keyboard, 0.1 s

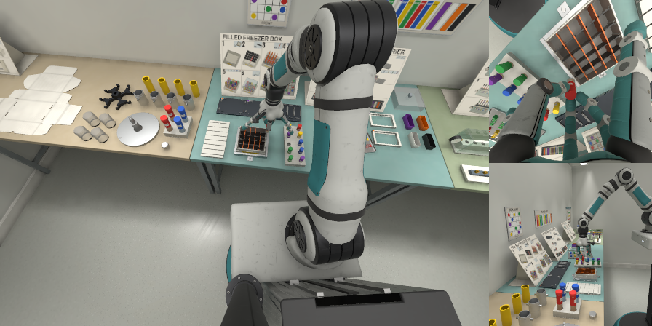R 110 732 563, 0 100 0, 12 0 99, 16, tips 0 -16 147, 106 -34 135, 10 13 147, -9 13 147, -102 -33 138. Base. Camera 855, 0 89 45, 100 0 0

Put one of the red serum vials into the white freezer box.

> a22 w7 x15
